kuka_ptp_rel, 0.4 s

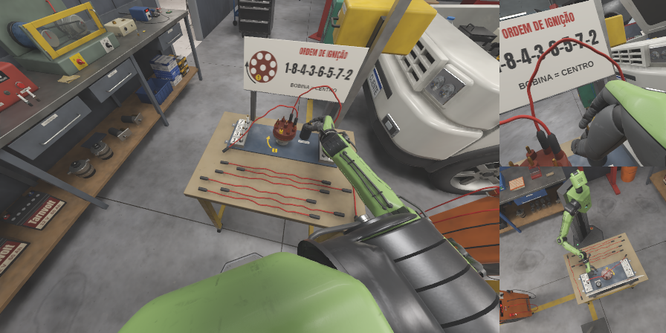R joints -1 47 97 -36 108, 583 -460 185, 78 22 -59, 41 -89 21, 10, tips 15 30 124, 15 64 125, 7 44 74, -10 40 66. Torso joints 775. Base. Head -18 56. Camera 118 -23 698, 53 -17 -83, -31 -95 0

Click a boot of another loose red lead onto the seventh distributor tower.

PTP_REL {A1 -3.92, A2 -0.42, A3 5.10, A4 -10.81, A5 -18.00}
GRIP(9.7)
